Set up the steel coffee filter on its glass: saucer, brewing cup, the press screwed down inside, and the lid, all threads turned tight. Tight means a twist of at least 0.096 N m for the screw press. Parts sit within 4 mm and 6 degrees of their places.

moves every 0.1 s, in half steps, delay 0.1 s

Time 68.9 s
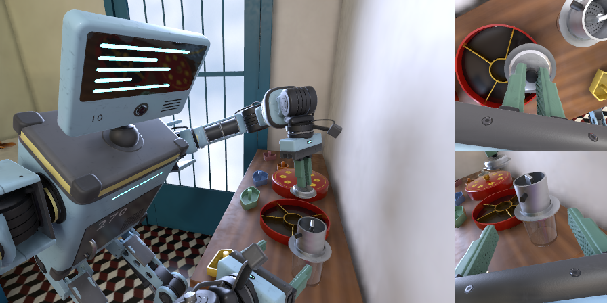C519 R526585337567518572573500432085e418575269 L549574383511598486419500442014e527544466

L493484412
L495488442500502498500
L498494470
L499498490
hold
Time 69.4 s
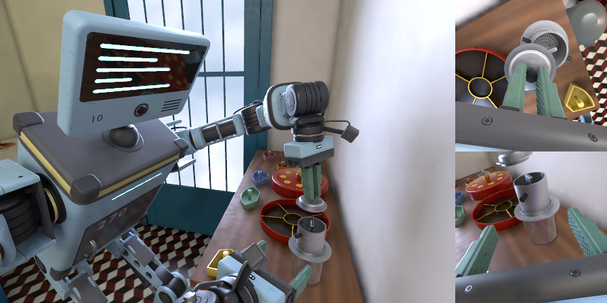C519 R526585337567518572573500432085e418575269 L548571365511598485417501444014e525540445

hold
hold
L499500492
L497500484
L494500474
L493500468498500500500
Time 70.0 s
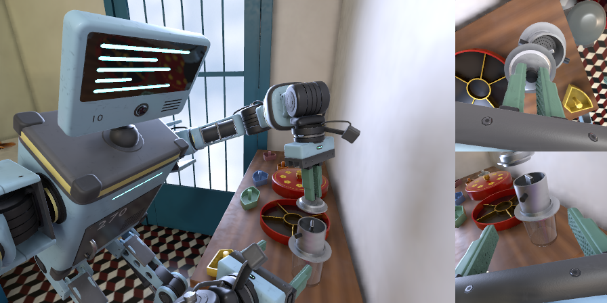C519 R526585337567518572573500432085e418575269 L547571364511598485417500444014e524540444

L496504470
L496510476
L497520488
L500526496
L502528500500500502500
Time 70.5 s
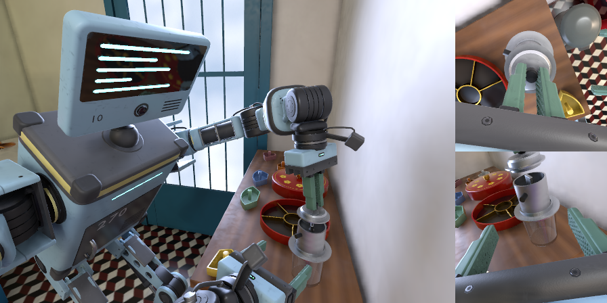C519 R526585337567518572573500432085e418575269 L546573357511598484417500444014e524541438

L500526500
L500518500
L500512500
hold
hold
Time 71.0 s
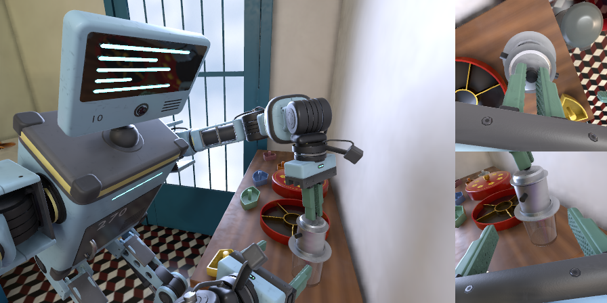C519 R526585337567518572573500432085e418575269 L546579357510598484417499444014e525545439

L500504500
hold
L500506500
hold
hold
L500504500500500500526
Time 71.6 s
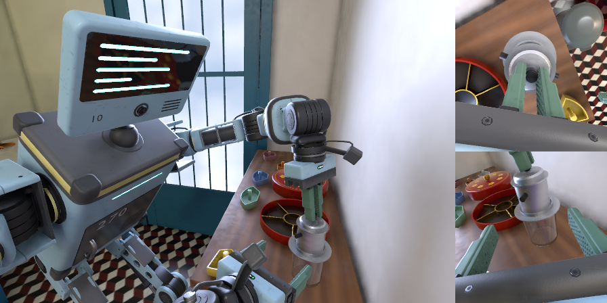C519 R526585337567518572573500432085e418575269 L546579357511598484417500444014e525545439

hold
hold
hold
L500494500e498490498
L500486500
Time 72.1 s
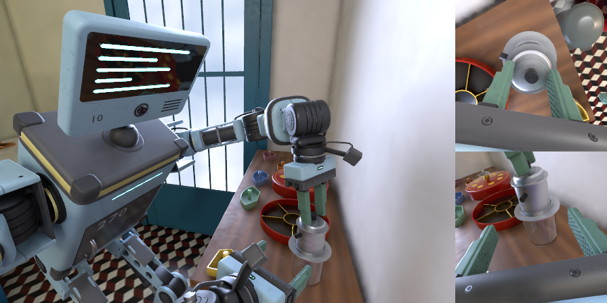C519 R526585337567518572573500432085e418575269 L546580357511598484417500444040e525545439

L496470500
L490452503
L480432506
L469420509
L463420511e480452504
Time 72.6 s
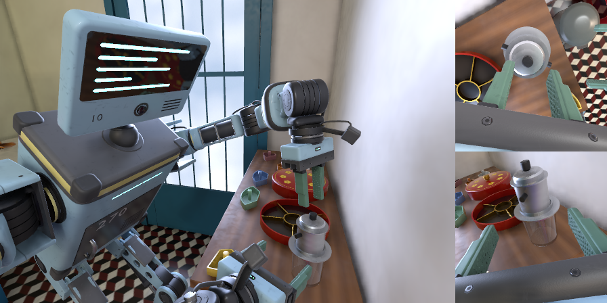C519 R526585337567518572573500432085e418575269 L543567358511598484417500444040e523540438

L461428513
L467444513
L477464508
L488484503
L496494500
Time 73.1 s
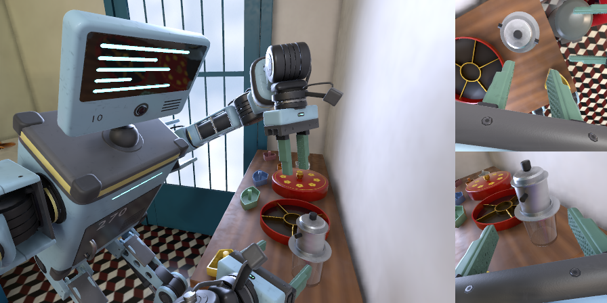C519 R526585337567518572573500432085e418575269 L535553361511598484417500444040e519530439

hold
hold
hold
hold
hold
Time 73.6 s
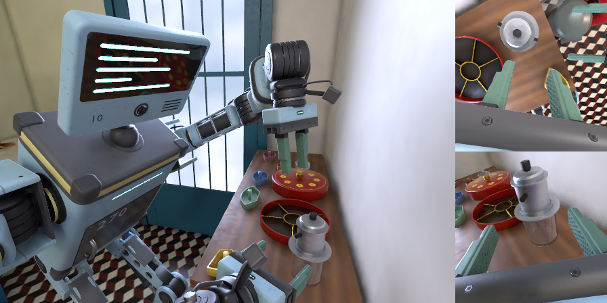C519 R526585337567518572573500432085e418575269 L535552361511598484417500444040e519530439

hold
hold
hold
hold
hold
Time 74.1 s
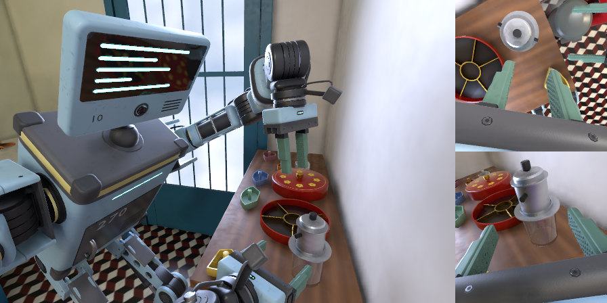C519 R526585337567518572573500432085e418575269 L535552361511598484417500444040e519530439

done
